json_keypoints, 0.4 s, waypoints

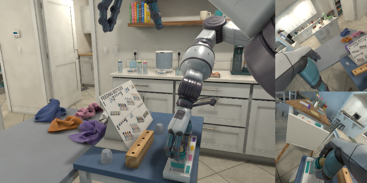R 595 39 103, 0 0 -100, 36 93 0, 50, tips 21 22 153, 30 92 155, 6 92 155. L 715 213 568, 0 0 -100, -100 0 0, 119, tips 22 14 152, 30 -130 154, 6 -130 154. Base. Camera 529 785 535, 29 -93 -25, -96 -29 -2
{"right": {"points": [594.3, 39.1, 223.3, 582.0, 6.6, 103.2, 607.1, 71.6, 103.3], "thumb": [21.3, 21.5, 153.4], "index": [30.0, 91.5, 154.6], "middle": [5.7, 91.7, 154.5]}, "left": {"points": [715.3, 213.3, 688.3, 645.7, 213.2, 568.4, 784.7, 213.3, 568.3], "thumb": [21.6, 13.5, 151.9], "index": [29.9, -129.7, 153.6], "middle": [5.8, -130.2, 154.5]}, "base": [0.0, 0.0, 0.000]}

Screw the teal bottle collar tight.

{"right": {"points": [595.7, 42.1, 221.5, 576.6, 24.0, 101.6, 614.8, 59.1, 101.4], "thumb": [23.3, 45.5, 148.4], "index": [29.2, 76.7, 152.2], "middle": [6.5, 83.6, 152.9]}, "left": {"points": [715.3, 212.8, 688.4, 645.7, 212.7, 568.4, 784.7, 212.9, 568.3]}, "base": [-0.2, 0.1, 0.000]}
